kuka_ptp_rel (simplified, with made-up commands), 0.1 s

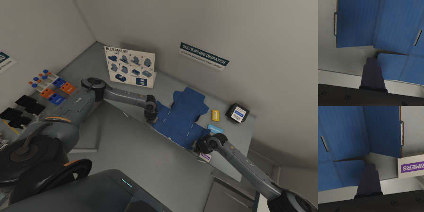R joints 56 37 -98 96 -64 -30 -36, 366 -183 830, 0 -3 -100, 0 -100 3, 0. L joints 55 38 -97 96 -64 -30 -37, 366 193 830, 0 2 -100, 0 -100 -2, 0. Torso joints 558. Base. Camera 209 30 1667, 33 20 -92, 53 -85 0

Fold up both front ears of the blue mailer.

R: PTP_REL {A1 -0.43, A2 0.20, A3 -0.28, A4 -0.80, A5 1.10, A6 0.06, A7 -1.18}
L: PTP_REL {A1 -0.43, A2 -0.01, A3 -0.26, A4 -1.00, A5 1.11, A6 0.12, A7 -1.18}
